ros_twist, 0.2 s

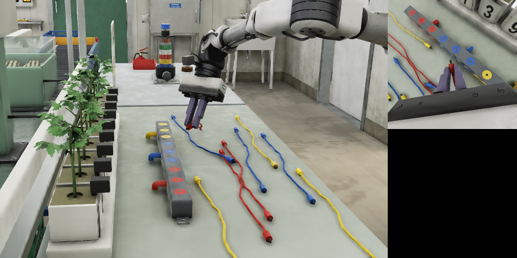R 745 -275 98, 44 37 -82, 65 -76 1, 11. Base. Camera 1168 811 432, -35 -89 -29, -93 36 2

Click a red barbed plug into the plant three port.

twist: {linear: {x: 0.071, y: 0.046, z: 0.106}, angular: {x: 0.04, y: 0.02, z: -1.53}}
gripper: {position: 0.000}
cmd_vel: {linear: {x: 0.000, y: 0.000}, angular: {z: 0.00}}
